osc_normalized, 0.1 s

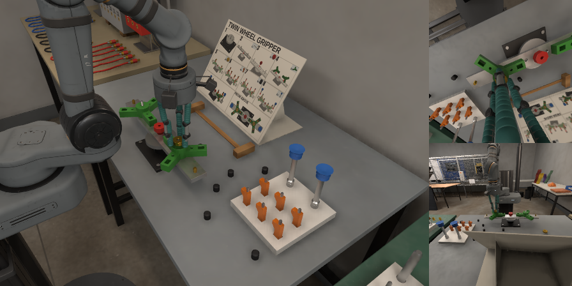R 411 -53 979, -1 3 -100, -34 94 3, 30. Base. Camera 106 -686 1523, 43 65 -63, 83 -56 0

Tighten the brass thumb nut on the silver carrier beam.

[0.000, 0.000, 0.000, 0.003, 0.004, -0.045, 0.72, 0.000, 0.000, 0.000]
